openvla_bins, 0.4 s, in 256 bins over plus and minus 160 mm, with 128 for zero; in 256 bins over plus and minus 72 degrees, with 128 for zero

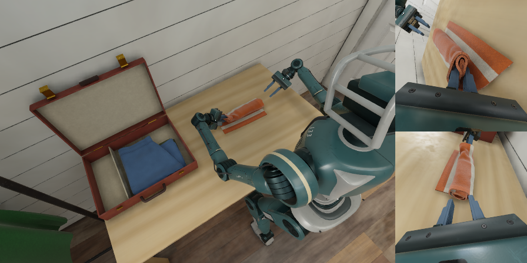R 421 -231 1215, -67 68 31, -68 -72 11, 35. L 165 -76 1187, 78 -7 63, -26 86 43, 10. Base. Camera 1006, -9 -54 -84

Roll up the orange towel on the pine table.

127 127 126 90 167 146 94 128 128 128 128 128 128 18 128 128 128
